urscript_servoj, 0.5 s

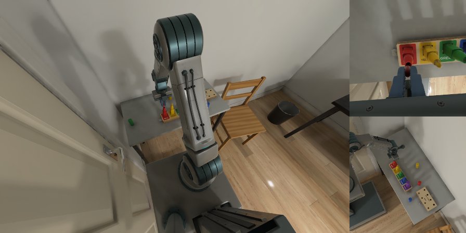R joints -8 28 -5 115 3 38 -3, 509 29 166, -1 0 -100, 7 -100 0, 8. Torso joints 594. Base. Head -19 55. Camera -8 127 774, 54 -18 -82, -32 -95 0
servoj([-0.1335, 0.4810, -0.0817, 2.0086, 0.0554, 0.6614, -0.0546])
rq_move(236)
set_torso([0.594])
set_base([0.000, 0.000, 0.0000])
set_head([-0.3304, 0.9661])

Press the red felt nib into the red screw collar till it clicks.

servoj([-0.1208, 0.4928, -0.0729, 2.0142, 0.0657, 0.6408, -0.0681])
rq_move(255)
set_base([0.000, 0.000, 0.0001])
